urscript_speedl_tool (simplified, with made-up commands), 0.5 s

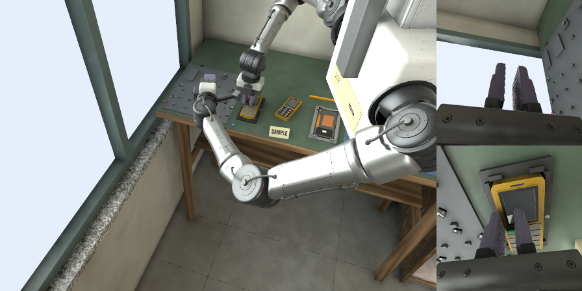R 130 892 1053, 0 100 0, 94 0 -33, 17. L -18 742 975, 8 0 100, 0 100 0, 14. Base. Camera 1787, 1 74 67, 100 -1 0

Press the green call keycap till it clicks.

right: speedl(in_tool([-0.039, 0.024, -0.010, 0.00, 0.00, 0.00]), a=5)
right: rq_move(210)
left: speedl(in_tool([0.000, 0.000, 0.000, 0.00, 0.00, 0.00]), a=5)
left: rq_move(217)
set_base([0.000, 0.000, 0.000])
